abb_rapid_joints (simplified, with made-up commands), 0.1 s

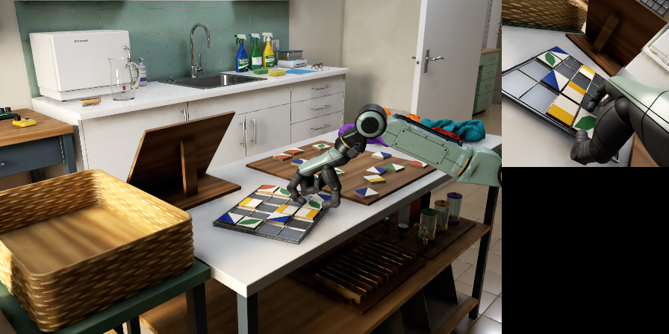R joints -43 1 112 -3 -76 13, 434 352 11, -5 7 -100, 85 53 0, 26, tips 22 25 129, 22 86 131, 8 54 76, -14 51 68. Torso joints 673. Base. Camera -402 1029 488, 82 -48 -32, -51 -86 -2
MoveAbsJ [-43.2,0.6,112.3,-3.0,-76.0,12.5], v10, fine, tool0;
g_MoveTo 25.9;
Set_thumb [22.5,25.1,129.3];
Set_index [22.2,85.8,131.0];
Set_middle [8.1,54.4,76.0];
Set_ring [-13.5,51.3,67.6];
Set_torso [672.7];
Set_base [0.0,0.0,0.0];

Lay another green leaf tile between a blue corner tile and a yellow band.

MoveAbsJ [-43.3,0.6,112.4,-3.1,-76.0,12.5], v10, fine, tool0;
g_MoveTo 10.3;
Set_thumb [21.9,30.1,127.2];
Set_index [23.4,77.7,128.0];
Set_middle [8.1,53.6,76.7];
Set_ring [-13.5,50.5,68.1];
Set_base [0.1,0.0,0.0];
